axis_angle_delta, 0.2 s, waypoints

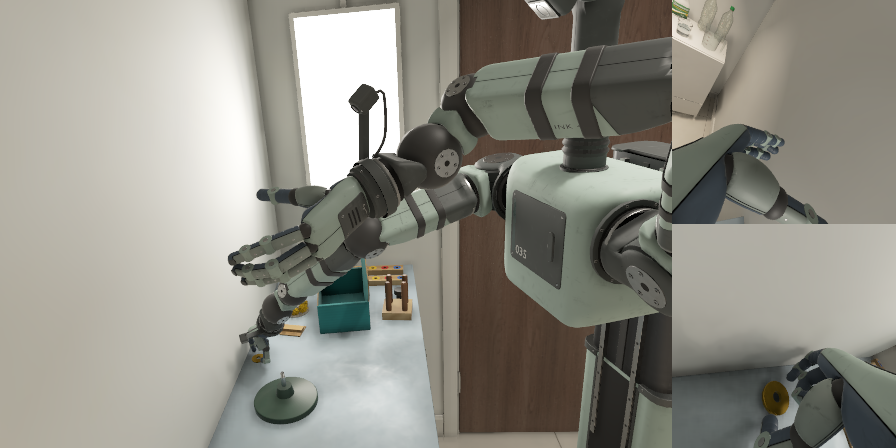R 611 -407 3, 9 3 -100, 35 -94 0, 28, tips 13 11 90, 13 68 91, 5 37 63, -8 34 56. L 572 185 555, 90 -42 -11, -35 -85 39, 81, tips 13 10 103, 18 -89 104, 3 -89 105, -11 -90 102. Base. Camera 569 666 720, -16 -93 -34, -98 20 -8

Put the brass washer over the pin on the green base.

right position: 0.0 0.0 -0.2; gripper: 2.9; thumb: 0.0 0.1 0.1; index: 0.0 0.0 0.0; middle: 0.0 0.0 0.0; ring: 0.0 0.0 0.0
left position: 0.0 0.0 0.0
base: 0.0 0.0 0.0
